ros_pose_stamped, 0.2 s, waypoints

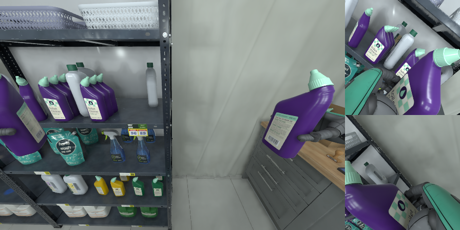R 355 -306 131, 9 96 -25, 100 -9 0, 78, tips 15 1 125, 21 94 126, 3 94 126, -13 93 121, -27 91 108. L 333 393 151, 56 -79 -26, -82 -58 0, 78, tips 15 1 125, 20 -92 126, 4 -93 125, -13 -92 121, -28 -92 108. Base. Camera 93 0 299, 89 1 -46, 1 -100 0
right_pose: {position: {x: 0.3546, y: -0.3061, z: 0.1308}, orientation: {x: -0.584, y: -0.534, z: -0.452, w: 0.411}}
right_gripper: {position: 0.0779}
right_thumb: {thumb_x: 0.0146, thumb_y: 0.0011, thumb_z: 0.1249}
right_index: {index_x: 0.0206, index_y: 0.0942, index_z: 0.1261}
right_middle: {middle_x: 0.0033, middle_y: 0.0938, middle_z: 0.1255}
right_ring: {ring_x: -0.0134, ring_y: 0.0926, ring_z: 0.1214}
right_little: {little_x: -0.0273, little_y: 0.0913, little_z: 0.1085}
left_pose: {position: {x: 0.3327, y: 0.3932, z: 0.1511}, orientation: {x: 0.704, y: -0.364, z: 0.542, w: 0.280}}
left_gripper: {position: 0.0783}
left_thumb: {thumb_x: 0.0152, thumb_y: 0.0009, thumb_z: 0.1250}
left_index: {index_x: 0.0205, index_y: -0.0916, index_z: 0.1259}
left_middle: {middle_x: 0.0036, middle_y: -0.0931, middle_z: 0.1251}
left_ring: {ring_x: -0.0131, ring_y: -0.0924, ring_z: 0.1214}
left_little: {little_x: -0.0280, little_y: -0.0917, little_z: 0.1084}
base: {forward: 0.0000, left: 0.0000, turn_left: 0.000}

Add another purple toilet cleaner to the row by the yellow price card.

right_pose: {position: {x: 0.3542, y: -0.3047, z: 0.1321}, orientation: {x: -0.585, y: -0.534, z: -0.452, w: 0.411}}
right_gripper: {position: 0.0634}
right_thumb: {thumb_x: 0.0171, thumb_y: 0.0282, thumb_z: 0.1238}
right_index: {index_x: 0.0209, index_y: 0.0825, index_z: 0.1270}
right_middle: {middle_x: 0.0038, middle_y: 0.0838, middle_z: 0.1245}
right_ring: {ring_x: -0.0120, ring_y: 0.0861, ring_z: 0.1213}
right_little: {little_x: -0.0278, little_y: 0.0924, little_z: 0.1083}
left_pose: {position: {x: 0.3323, y: 0.3948, z: 0.1516}, orientation: {x: 0.704, y: -0.364, z: 0.542, w: 0.281}}
left_gripper: {position: 0.0637}
left_thumb: {thumb_x: 0.0176, thumb_y: -0.0264, thumb_z: 0.1250}
left_index: {index_x: 0.0205, index_y: -0.0760, index_z: 0.1261}
left_middle: {middle_x: 0.0038, middle_y: -0.0846, middle_z: 0.1251}
left_ring: {ring_x: -0.0127, ring_y: -0.0872, ring_z: 0.1216}
left_little: {little_x: -0.0280, little_y: -0.0923, little_z: 0.1078}
base: {forward: -0.0073, left: -0.0333, turn_left: -0.001}
